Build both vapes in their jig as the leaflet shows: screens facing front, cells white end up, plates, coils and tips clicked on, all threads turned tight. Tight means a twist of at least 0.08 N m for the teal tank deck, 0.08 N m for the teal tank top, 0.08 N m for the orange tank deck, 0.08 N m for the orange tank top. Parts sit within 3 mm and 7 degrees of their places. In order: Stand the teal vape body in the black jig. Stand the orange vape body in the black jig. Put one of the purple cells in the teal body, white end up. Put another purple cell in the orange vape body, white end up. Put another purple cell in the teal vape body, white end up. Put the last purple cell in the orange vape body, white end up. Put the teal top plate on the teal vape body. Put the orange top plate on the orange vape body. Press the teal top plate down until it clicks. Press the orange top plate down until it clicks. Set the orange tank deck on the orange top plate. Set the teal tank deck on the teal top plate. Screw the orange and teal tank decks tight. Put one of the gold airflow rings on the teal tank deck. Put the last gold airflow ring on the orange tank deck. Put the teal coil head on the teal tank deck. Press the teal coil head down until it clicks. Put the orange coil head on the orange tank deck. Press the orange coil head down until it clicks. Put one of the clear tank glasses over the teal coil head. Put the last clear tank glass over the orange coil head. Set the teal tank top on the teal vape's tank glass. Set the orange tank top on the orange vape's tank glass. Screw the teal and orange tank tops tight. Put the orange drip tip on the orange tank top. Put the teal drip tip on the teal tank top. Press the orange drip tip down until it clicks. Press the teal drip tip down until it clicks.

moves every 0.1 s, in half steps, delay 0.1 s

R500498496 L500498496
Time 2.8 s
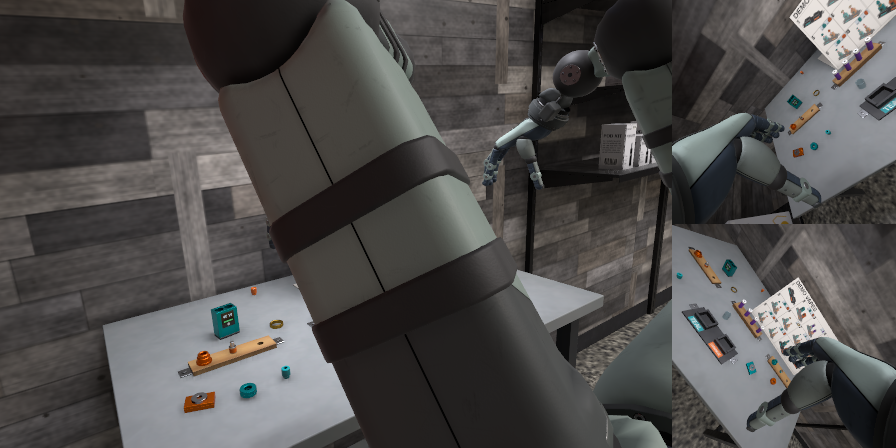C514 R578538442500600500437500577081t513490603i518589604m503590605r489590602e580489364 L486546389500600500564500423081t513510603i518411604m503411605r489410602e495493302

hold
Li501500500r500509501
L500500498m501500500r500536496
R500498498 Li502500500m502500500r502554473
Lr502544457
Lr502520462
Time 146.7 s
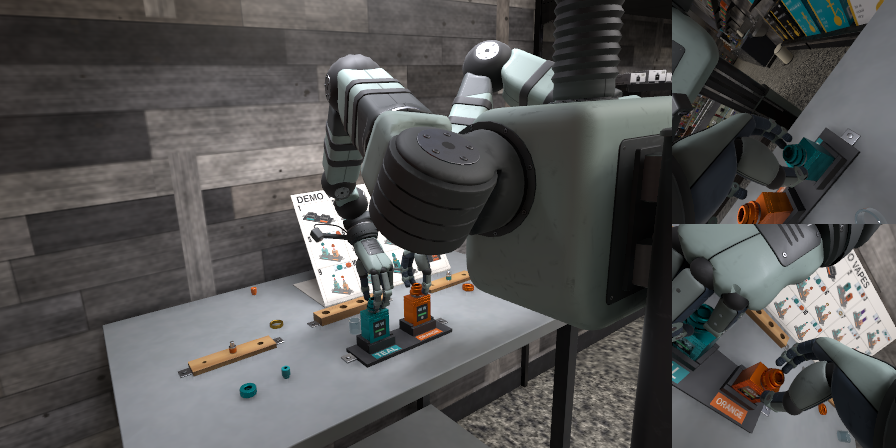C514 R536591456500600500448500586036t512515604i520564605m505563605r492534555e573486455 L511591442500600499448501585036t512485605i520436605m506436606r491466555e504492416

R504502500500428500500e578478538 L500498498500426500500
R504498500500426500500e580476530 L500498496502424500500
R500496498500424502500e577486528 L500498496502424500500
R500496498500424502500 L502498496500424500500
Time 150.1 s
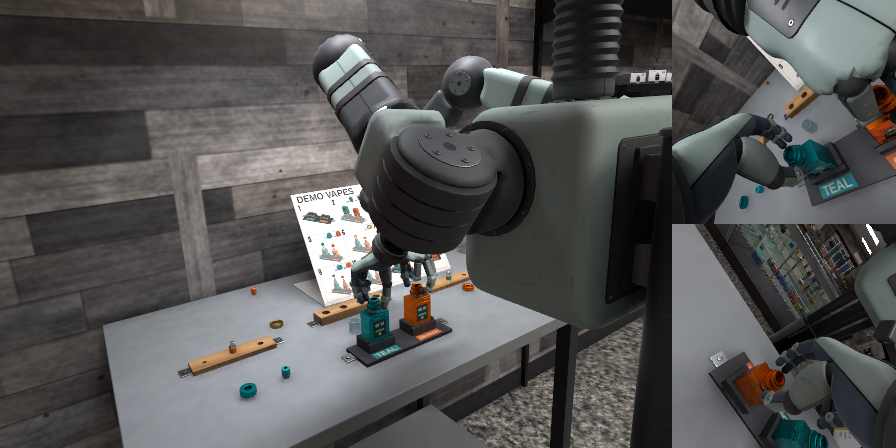C514 R536590457500600499566500425035t512515604i520563605m505563605r492534555e560493446 L512591441499600500572501430035t512484605i520437605m506437606r491466555e504486413

Ri500495500m500495500 Lt500494500i500505500m500506500
Rt500504500i500495500m500495500 Lt500494500i500505500m500506500
Rt500503500i500495500m500495500 L502498498t500495500i500505500m500506500
Rt500503500i500495500m500495500 Lt500495500i500505500m500506500
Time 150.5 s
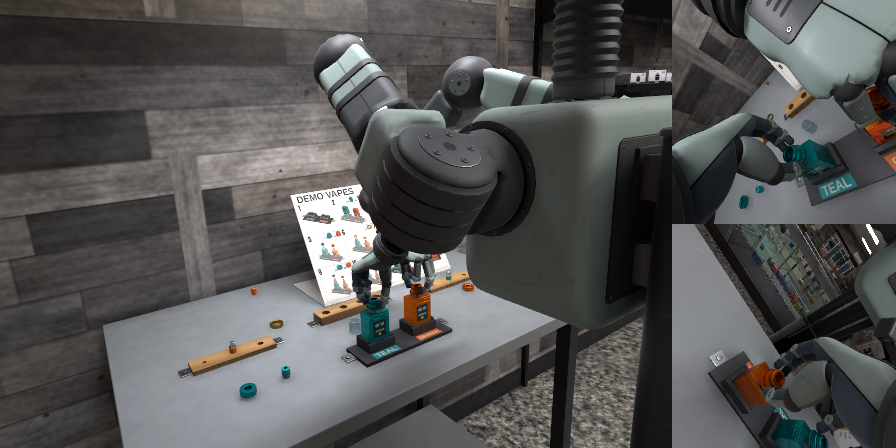C514 R536590456500600499566500425023t512521604i520556605m505556605r492534555e560493446 L512591442499600500572501430022t512478605i520443605m506444606r491466555e504486413

Rt500504500i500495500m500495500 Lt500500499i500505500m499501499
Rt500499500i500499500m500499500 Lt500494498i500502499m499505498
Rt501508498i499496499m500496498r500500499 Lt501484495i499506498m499508496r500500498
Rt502518495i499492497m500492496r500500497 Lt502476492i499509497m500512495
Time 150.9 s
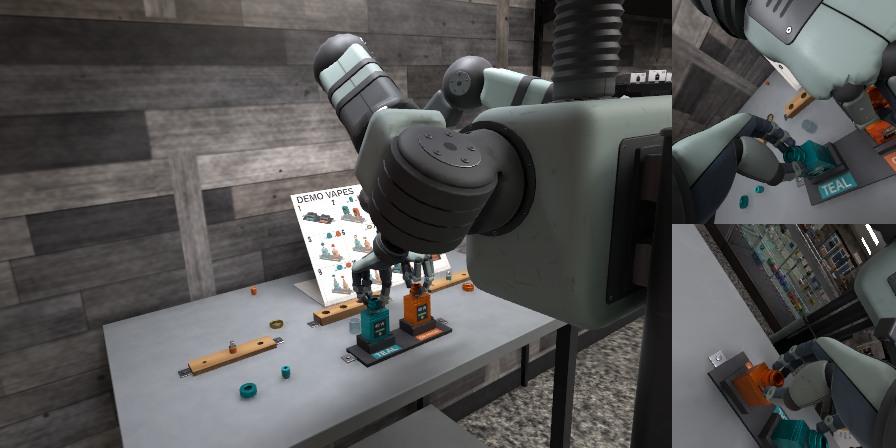C514 R536590456500600499566499425020t513521604i520554606m505554606r492534555e560493446 L512591442499600500572501430019t512477605i520446605m505444606r491466555e504486413

Rt502524492i498489496m500489495 Lr500500497
R500498498502504500500t502519494i499491497m500491496 L502498496500504498500
R502498498500524500500t501514496i499493498m500493497r500500498 L502498496500526498500i498509497m499512495r500500498
R502498498500548500500r500500498 L502498498500548500500t503478492i498510497r500500498
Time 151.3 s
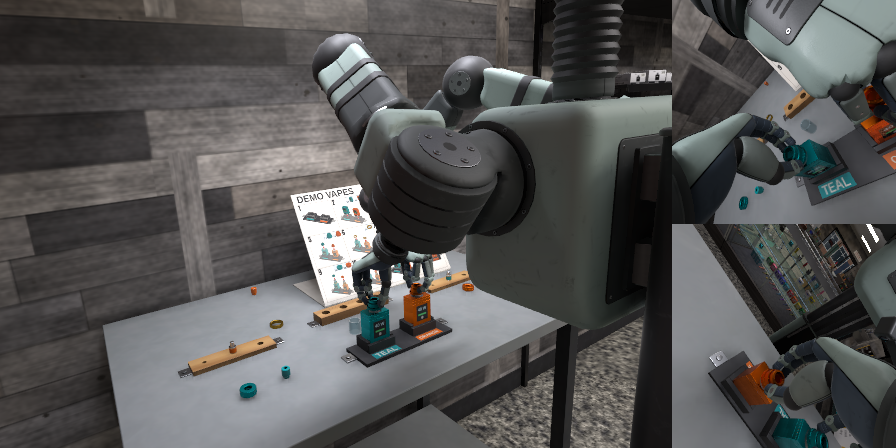C514 R536590456500600500557500418018t512523604i520554605m505554605r492534552e561493448 L512591441500600500563500422017t512475604i520446605m505445606r491466552e502486412

R502500500500564500500r500500498 L500500498500564500500e426492464
R502500500500570500500r500500498 L500500496498572500500m500512495r500500498e423482450
R502500498500572500500 L502500494498576500500t502477491i498511496m500513495r500499498e425478442
R502500498500572500500t503516495i498492497m499491496r500500498 L502500494500574498500t501476491i498512496r500499498e433484442
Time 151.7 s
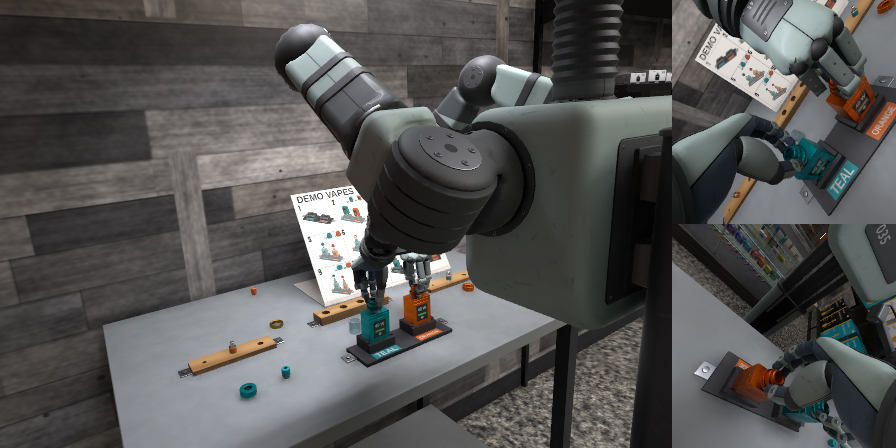C514 R536590456500600500510500401018t512523604i520554605m505554605r492534550e573492458 L512591441499600500517500401017t514475604i520446605m506445605r491466549e488482403

R502500498500570500500t503517494i498491497r500501498 L502500496500572498500r500499498e445490451
R504500498498574500500t503514496i498493498m500492497 L500500498500578498500r500499498e450500459
R504500500498584500500 L500500500500588498500
R502500500500594500500i499492497m500492497r500501499 L500500500500598498500
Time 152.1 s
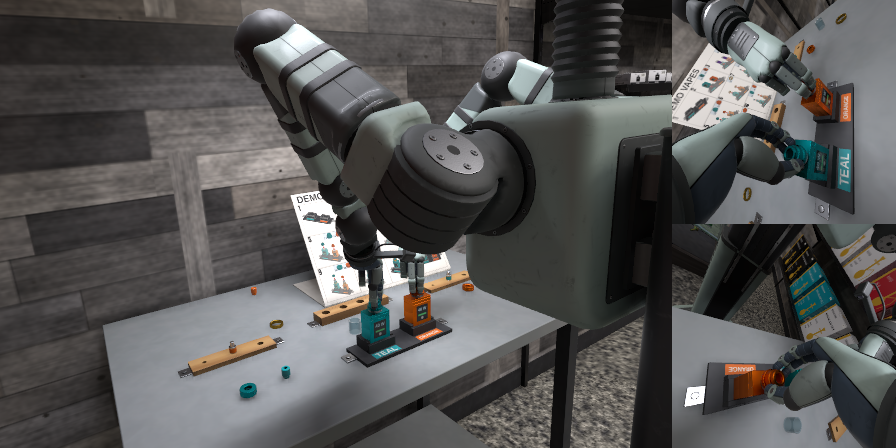C514 R536591456500600499462500408018t513523604i520554605m505554605r492535548e586490465 L512591441500600500467500405017t513475604i520446605m506446605r491465547e477481393

R504502500500600500500t502517495i499490497m499491497 L498500500500604498500
R504502498500602500500t502520493i499489496m499490496 L498500498500606498500
R506500500500602500500t502521492m499489495 L500500500500606498500
R504500500500602500500e534496504 L500500500500604500500
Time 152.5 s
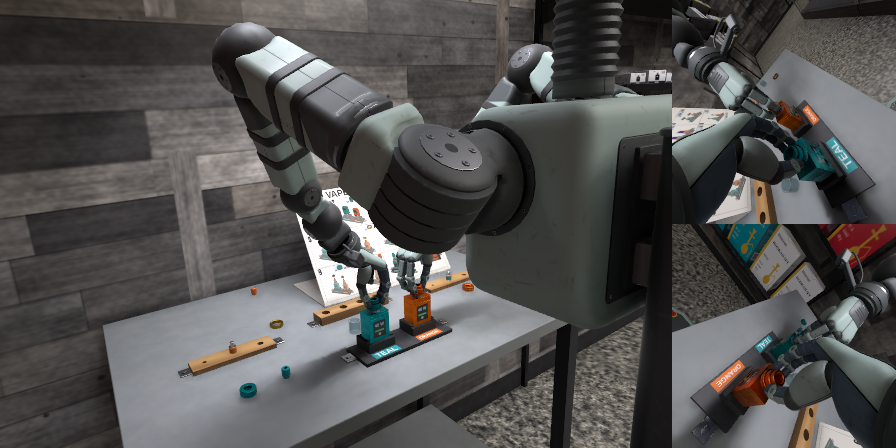C514 R536591456500600500410500457017t512524604i521554605m505554605r492536547e599487468 L511591442500600500411500454017t513475604i520446605m506445606r491464547e475485394

R504500500500602500500m500489496 L500500500500604500500
R504500500500600500500t503520493 L500500500500602500500
R502500498500592500500e451486479 L500500500500594498500
R500502498500584500500e443500483 L500498498500586498500
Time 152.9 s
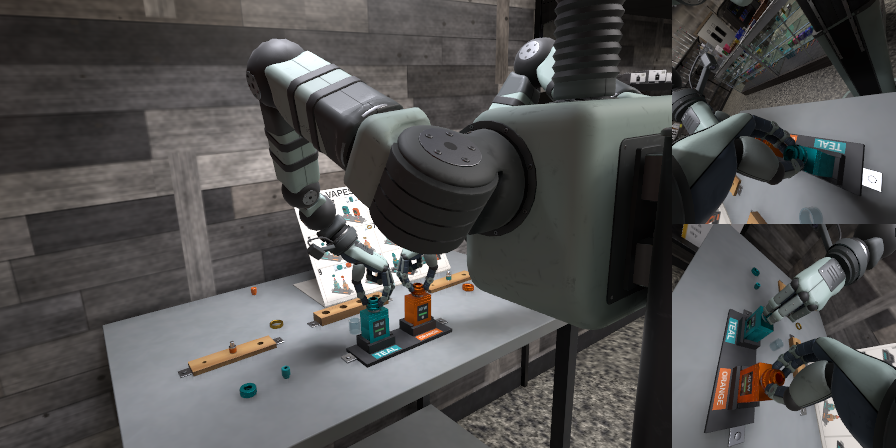C514 R537591456500600499404500526017t513524604i521554605m505554605r492536547e597484466 L511591442500600500403500524017t513475604i520446605m506445606r491464547e484489405

R500502496500578500500e431506480 L500498498500580500500
R500502496500574500500e412504465 L500500498500576500500
R500500496500572498500e406512461 L502500498500574500500
R500500496500574498500e406516453 L502500498500574500500t497476491r500499500
